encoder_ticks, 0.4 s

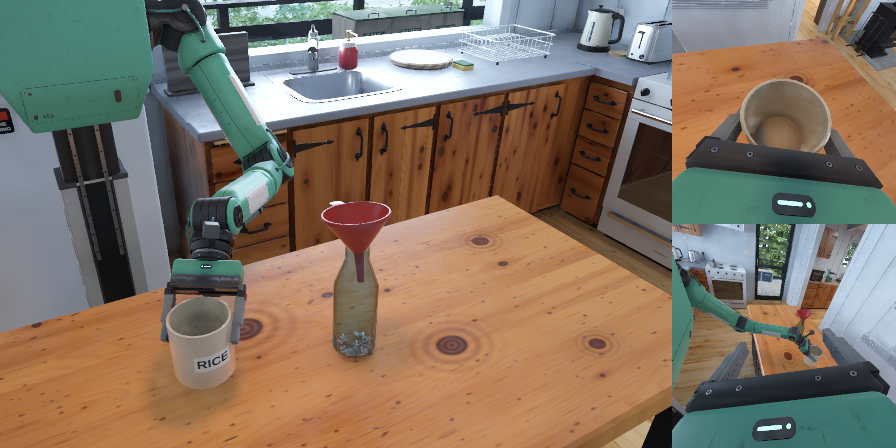R joints 27 54 23 141 -64 71 -23, 365 -227 1464, 36 90 -22, 89 -27 35, 110. L joints 38 17 -42 84 -152 48 11, 765 45 1044, 71 -42 -56, -51 -86 1, 99. Torso joints 828. Camera 1466 -109 1646, -75 43 -50, 49 87 2
2361,2661,2312,3651,1324,2858,1792,110,2484,2238,1569,3006,314,2593,2175,99,828

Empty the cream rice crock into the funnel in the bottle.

2360,2660,2313,3651,1324,2858,1792,110,2461,2236,1563,2963,312,2536,2157,89,828
